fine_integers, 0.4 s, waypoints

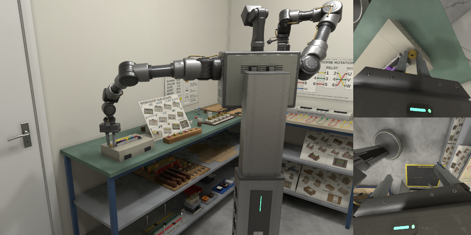R 417 -260 532, 0 0 -100, 90 -44 0, 110. L 173 787 92, 0 0 -100, 8 100 0, 23. Base. Camera -1313 387 635, 97 1 -25, 1 -100 -1
41708,-26014,53170,-26599,-16665,35,11000,17276,78652,9230,1316,31365,10,2333,0,0,0

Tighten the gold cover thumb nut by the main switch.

41762,-25928,53196,-26604,-16667,50,11000,17251,78550,8900,10373,29676,-27,47,-30,0,0
